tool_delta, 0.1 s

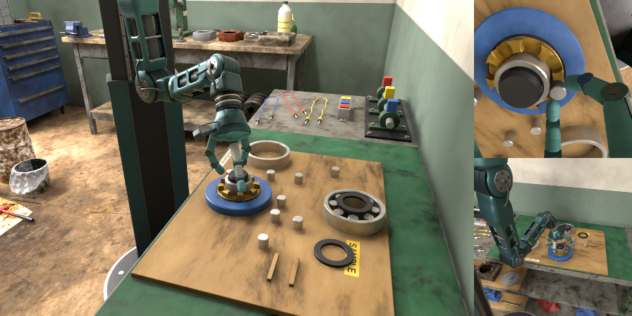R -19 430 777, 0 100 0, -22 0 97, 95, tips 0 -119 131, 21 12 152, -21 12 153. Base. Camera 502, 0 46 89, 100 1 0

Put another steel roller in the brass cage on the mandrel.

R492499481500500502499t500500500i500500500m500500500 B500500500
